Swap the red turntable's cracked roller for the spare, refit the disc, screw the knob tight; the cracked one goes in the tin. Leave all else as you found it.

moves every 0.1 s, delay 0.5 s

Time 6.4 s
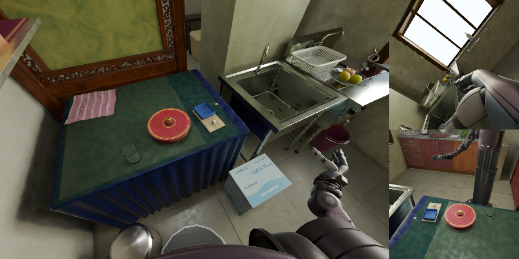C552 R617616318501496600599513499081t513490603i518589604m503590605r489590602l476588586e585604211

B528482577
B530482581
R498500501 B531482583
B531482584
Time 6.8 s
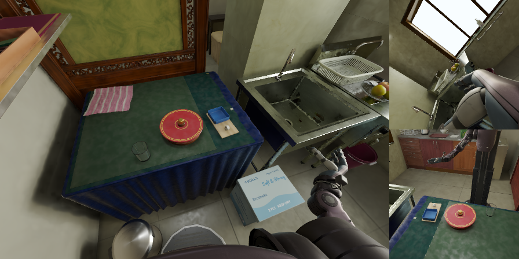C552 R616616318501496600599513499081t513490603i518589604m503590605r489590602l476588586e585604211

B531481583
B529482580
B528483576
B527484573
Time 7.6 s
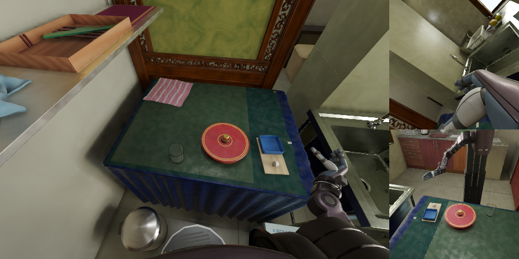C552 R616617317501496600599513499081t513490603i518589604m503590605r489590602l476588586e584604210

B511493530
B507495520
B503498510
hold
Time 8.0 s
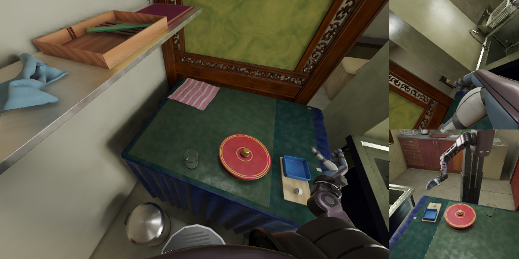C552 R616617317501496600599513499081t513490603i518589604m503590605r489590602l476588586e584604209

hold
hold
hold
hold
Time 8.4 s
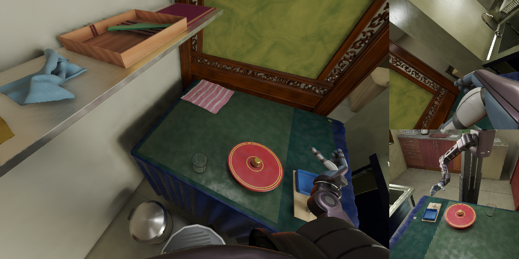C552 R616617317501496600599513499081t513490603i518589604m503590605r489590602l476588586e585604209

hold
hold
hold
R499504501e500504500
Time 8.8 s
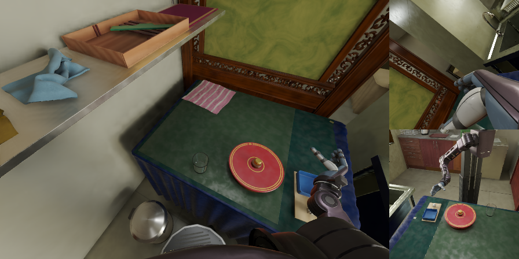C552 R616616317501496600599513499081t513490603i518589604m503590605r489590602l476588586e585604210

R499511501e500512500
R499519501e500519500
R499522500e501522500
R499519500e501519500
R499511500e501512500
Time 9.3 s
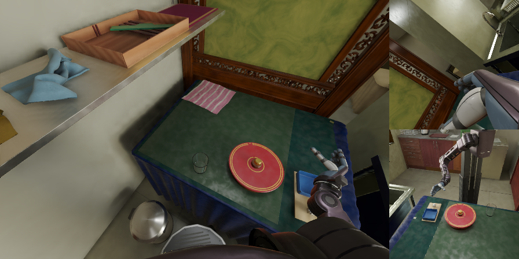C552 R616617317501496600599513499081t513490603i518589604m503590605r489590602l476588586e585604210

hold
hold
R498499501
hold
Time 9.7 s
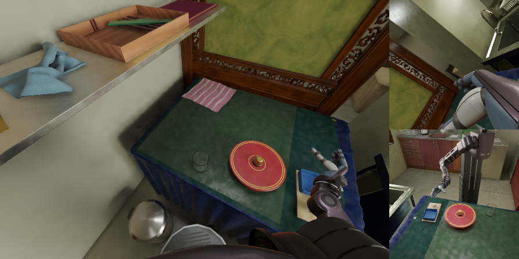C552 R616617317501496600599513499081t513490603i518589604m503590605r489590602l476588586e585605210

hold
hold
Rr500496501
Ri501500500m501500500r500476499l501487505
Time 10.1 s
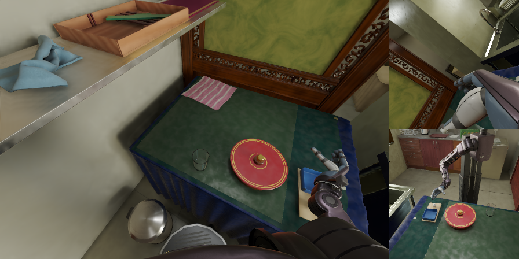C552 R616616317501496600599513499081t513490603i518589604m503590605r489590602l476588586e585604210

Ri502500500r501450481l504461502
Rm502500500r502451459l506447481
Rr502472457l505461461
Rl502484466
hold
Rr500501497l500502495
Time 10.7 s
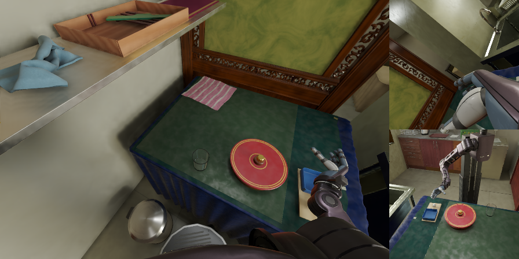C552 R616616317501496600599513499081t513490603i519589604m504590605r490549593l479559591e585604210

R499500501r500500499l500501497
R498499505500498499500
R495497512501495497500
R492495522502492494500e498510515
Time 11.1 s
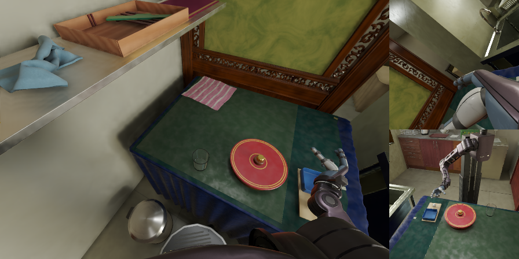C552 R616616317501496600599513499081t513489603i520589604m505590605r491533557l482532553e585604210

R489494532502488492500e495515522
R485494541501485490500e495518530
R481495548500482488500e497517536
R479498553497479486500e496517544
R478502556493478485500
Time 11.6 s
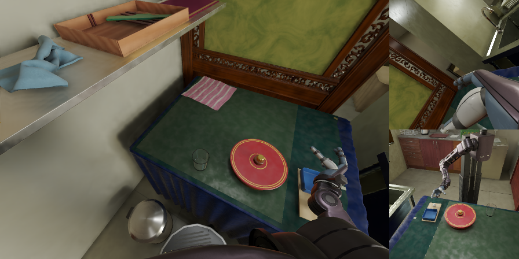C552 R615616320497495600599511504081t513489603i520589604m505590605r491533556l482533551e585605213

R478507557489478484500e495512555
R480512557485479485500e494509559
R483517554480480487500e493504562
R487520549476482488500e495496562
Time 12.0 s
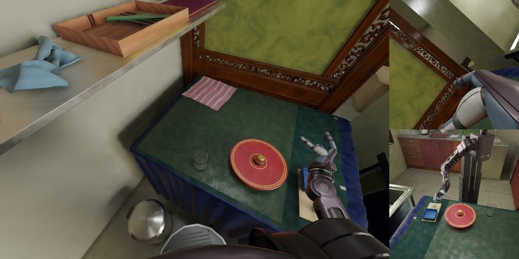C552 R609614336476495597597497524081t513489603i520589604m505590605r491533556l482533550e583612226

R491521542473484490500e495490562
R494520533471487493500e495485558
R496517525470489496500e496481555
R497513516470491498500e496478549
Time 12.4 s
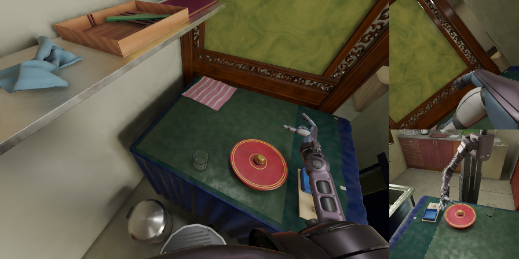C552 R600617357450516585584485552081t513489603i520589604m505590605r491533556l482533550e581616248

R498508509472493499500e497477542
R498504503475494500500e497477536
R497501499479496501500e498479529
R497498497483497501500
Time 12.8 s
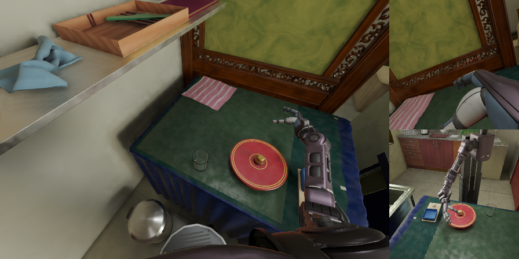C552 R597627372438549561570498572081t513489603i520589604m505590605r491533556l482533550e578611270

R498497496488498501500e499486515
R499497497493499500500
hold
hold
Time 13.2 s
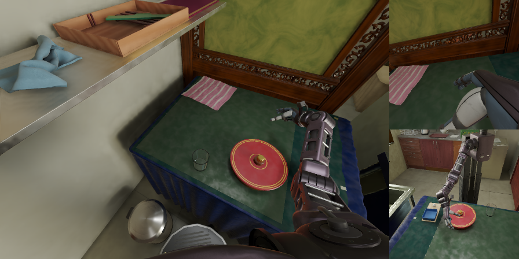C552 R596631374433567532562527573081t513489603i520589604m505590605r491533556l482533550e577603285

hold
R499499498500500500500
Rt500501500i500499500m500499500
R495502489498500495500t500512501i500485501m500488500e504510486
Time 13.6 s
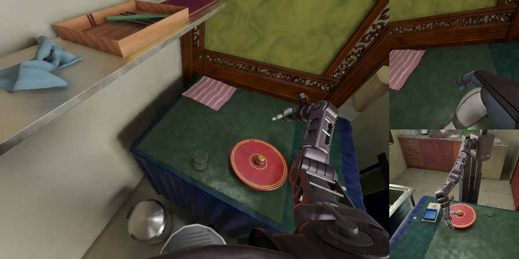C552 R596630373432570523561536571081t513489603i520589604m505590605r491533556l482533550e577599288

R487506473495500486500t500512501e510522465
R479510459493500480500t500514501i500488500m500488500e518525448
R474510454493500478500t500511500m500488500e525514445
R474511455493499478500t500506500i500495500m500495500e529501451
R474512456492499478500t500504500i500496500m500495500e531490460
R475513457492499479500t500506500r500500499e530483470
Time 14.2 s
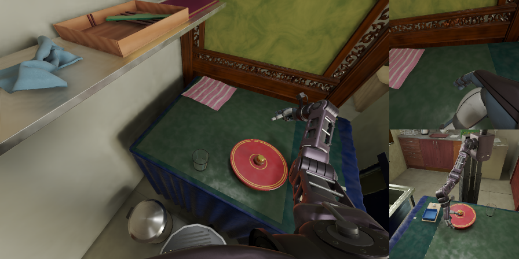C552 R595631369438575521564533570067t513499604i520577605m505580605r491533556l482533550e578603282

R475513457492499479500t501517498i500493500m500492499r500500498l501500498e532472481
R479511465494499482500t500507499i500496500m500496499r500501499l501500499e532462495
R486507475495500487500t500495500i500501500m500501500e527461505
R492504485497500493500r500500501l500500501e518467511
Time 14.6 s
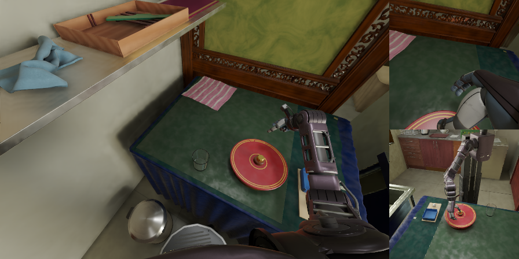C552 R586636352463592513572519567050t513508605i520570605m505571605r491533556l482533550e588606264

R494503490497500495500e513471512
R493503491498500495500e511471515
R493502491498500495500e509470518
R494502490498500495500e507470519
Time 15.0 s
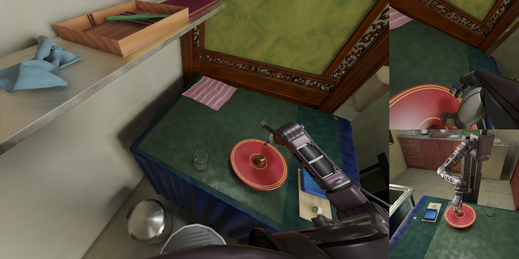C552 R579641339485599505574508567034t513519604i520565605m505565605r491534555l482533549e600594260

R493503490498499495500e504469521
R495503489498500495500e502470521
R498502491e501478514
Re501488506
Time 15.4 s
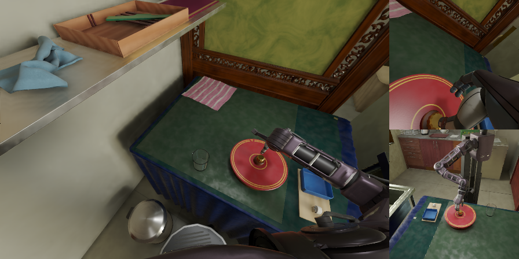C552 R577642335493600502575504566046t513510604i520568605m505569605r491533555l482533550e604583266

hold
hold
hold
hold
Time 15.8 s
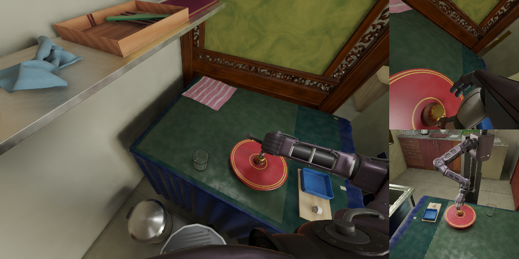C552 R575643331499600501575500566046t513510604i520568605m505569605r491533555l482533550e605572273

hold
R498499499
hold
hold
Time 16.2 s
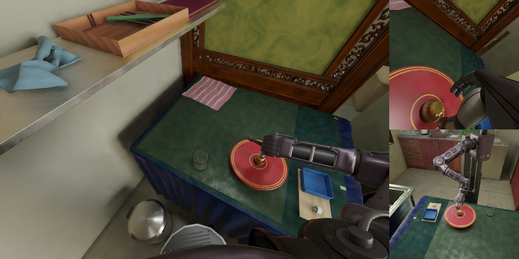C552 R576644330499600500575501566046t513510604i520568605m505569605r491533555l482533550e605572273

hold
R497504500499506500500t500504500i500499500m500499500e495491515
R498508501499511500500t500513499i500494500m500494499r500501499l500500499e491483526
R500508503500515499500t500506500i500497500m500497500r500501500e488482530
R501508502500515499500t500498500i500499500m500499500l501500500e487487526
R501508501500515499500r500500501e487492522
R501508501500515499500l500500501e486494521
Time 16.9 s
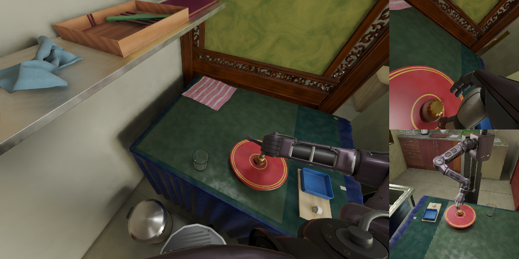C552 R575643330499600500575501566046t513510604i520568605m505569605r491533555l482533550e604571275

R501511501500518499500e483496523
R500517502500530499500e475498530
R500522502500542500500e468504533
R499522502500549500500e467510529
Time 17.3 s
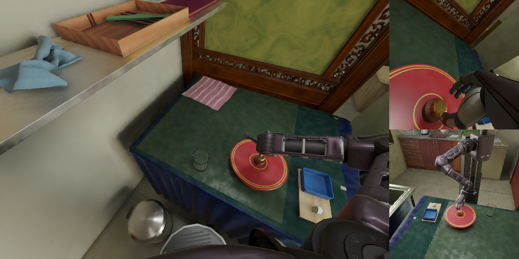C552 R575647331500600500586501550037t513515604i520565605m505565605r491534555l482533550e599565285

R499518500500546500500e472511522
R499510499500530500500e483508512
R499503499500513500500e493503505
hold
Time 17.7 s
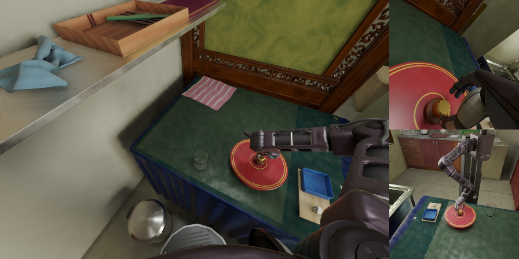C552 R576654332500600500599500512040t513513604i520566605m505566605r492534556l482533550e590565297

hold
hold
hold
hold
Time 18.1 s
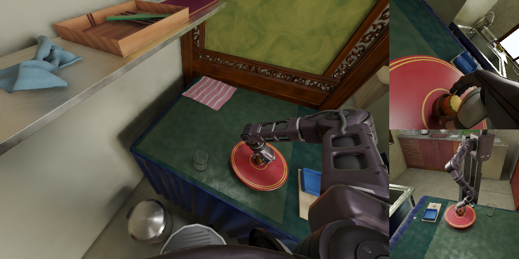C552 R576659332500600500595500469040t513513604i520566605m505566605r492534556l482533550e583568302

R500499498
hold
hold
hold
Rt500507500i500493500m500493500
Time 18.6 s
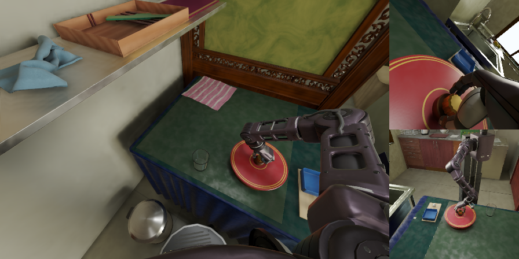C552 R576659332500600500595500469040t513513604i520566605m505566605r492534556l482533550e583568302

R498499500t500504500i500497500m500497500
Rt501516497i500493499m500493498r500500498l501500498
Rt500504500i500495500m500501500r500500499l501500500
Rt500498500
Rt500506499i500497499m500498500
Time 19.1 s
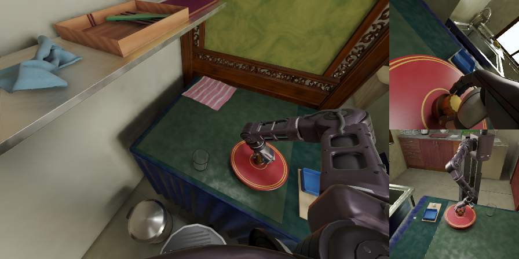C552 R576658332500600500595500470038t513514604i520564605m505564605r492534556l482533550e583568302

Rr500500499l500500499
Ri500497499m500496499
R499501499500495500500t501508499i499496500m500497500r500500498l500500498
R499503499500489500500t501509498i499495499m500496499r500500498
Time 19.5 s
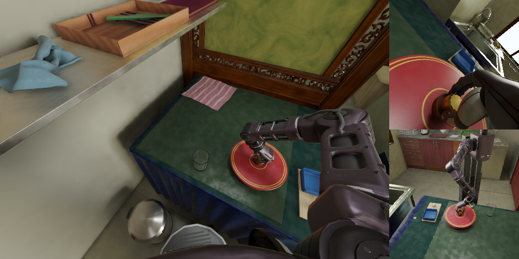C552 R576658332500600500595500469030t513518604i520559606m505562605r492534555l482533550e583568302

R499504499500485500500t501510498m500495499l500501498
R500504499500485500500t500511498i500493499m500494499
R500504499500487500500t498512497m500494498r500501499
R500504500499488500500t497513497i500493499
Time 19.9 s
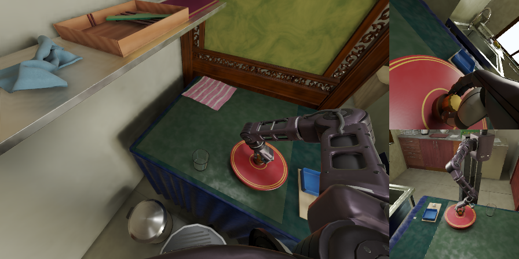C552 R576658332500600500596500471027t513520604i520559605m505560605r492534554l482533549e583568302

R499504500499489500500t496515496i499492498m500494498r500500499l500500499
R499504500499488500500t496517495m500494498r500500499
R499504500500489500500
R499504500500490500500t495518495i500490498m500493498
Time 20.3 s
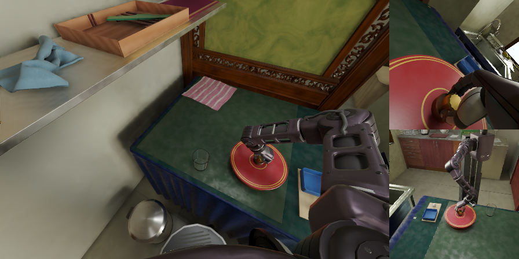C552 R576658332500600500599500489025t516521604i520558605m505559605r492534552l482534547e585567302

R499504500500491500500t493519494r500500499
R499504500499491500500t493520493i500489497m500492497
R499504500499491500500
R499504500499491500500t492522493i499488497m501491497l500501499e500499500
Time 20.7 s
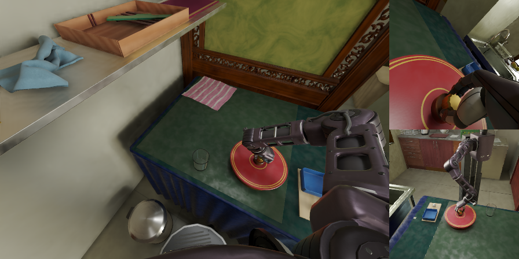C552 R576658332500600500600500504024t517522604i519558605m505558604r492535551l482534546e586566301

R499504500500491500500t491523492i499487497r500501499e501497500
R499504500499491500500
R499504500499490501500t490524490i500485496m500489496
R500504500499490501500t490525490r500500499l501500499
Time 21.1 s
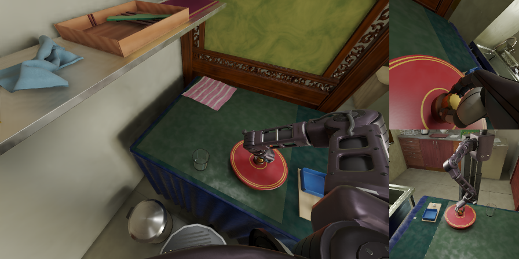C552 R576658332501600500599499514023t518522604i519558605m504558604r492534550l482534546e587566300

R499504500500490500500t490527489e506505493
R499504500500489500500e507506492
R499504499499491500500t491529488i499485496m500487495e506505493
Rt494529487m500485494e502504497
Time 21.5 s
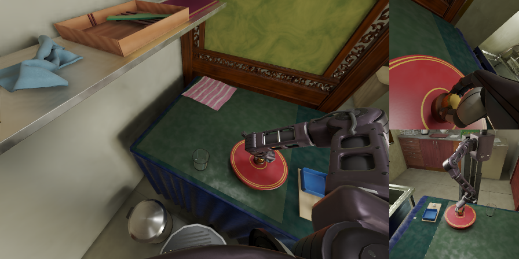C552 R576658332500600500597500525023t518522604i519559605m505558604r492535549l482535545e588564300

Rt498530487m500483494r500501499
Rt502531487m499483493l500500499
R501504497t505532486m499482493
Rt506533485i497487495m499482492
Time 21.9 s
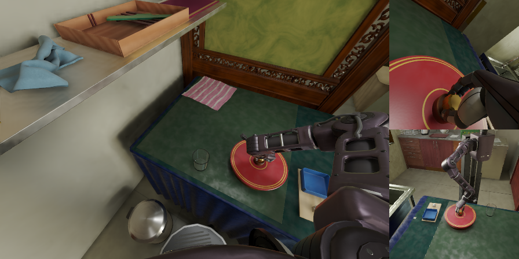C552 R576658332500600500594500535023t509522604i521556605m505560605r492535549l482534544e590565297

Rt507534484i497486495m499481492
Rt504520494i498492498m499489497
R502504497500501500500t500502500i500499500m499499500
R502504496500503500500t500498500i500502500m500502500
